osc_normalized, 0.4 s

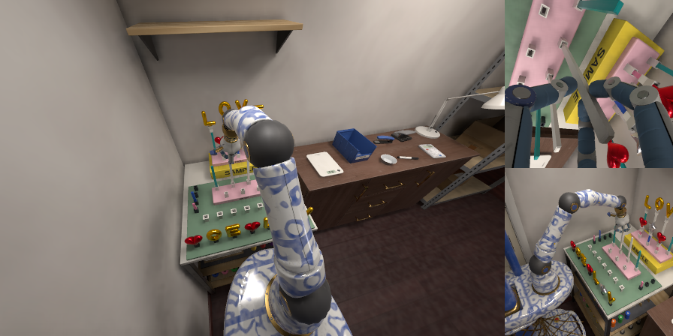R 645 90 269, 30 9 -95, 96 -3 29, 15, tips 0 -23 146, 11 2 142, -11 2 142. Base. Head -14 45. Camera 19 131 814, 68 -17 -71, -24 -97 0

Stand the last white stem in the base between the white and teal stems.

[0.001, -0.002, -0.008, 0.000, -0.010, 0.003, 1.00, 0.000, 0.000, 0.000, 0.000, 0.000, 0.000, 0.000, 0.000, 0.000, 0.000, 0.000, 0.000, 0.000, 0.000]
